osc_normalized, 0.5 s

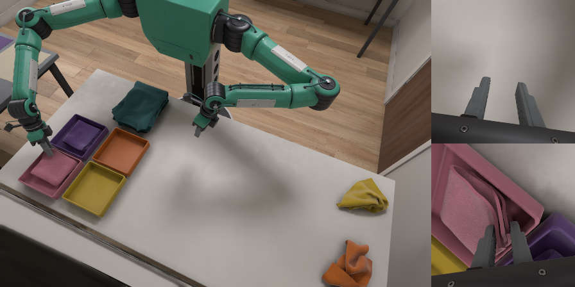R 725 -318 54, 30 29 -91, -65 -64 -42, 19. L 433 253 182, 15 -20 -97, -97 14 -18, 34. Base. Camera 934 502 1049, -47 -17 -86, -40 92 4

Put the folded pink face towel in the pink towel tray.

[-0.031, -0.031, 0.166, -0.068, 0.073, -0.001, 0.53, 0.001, -0.003, 0.000, 0.000, 0.000, 0.000, 0.38, 0.000, 0.000, 0.000]
